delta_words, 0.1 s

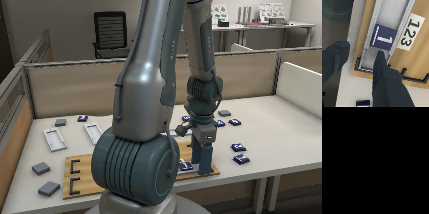R 111 496 773, -3 100 9, -25 -9 96, 44. Base. Camera 532, 0 38 93, 100 0 0

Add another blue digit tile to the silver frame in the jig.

R right 11 up 19 away 7 ccw 4 B500500500
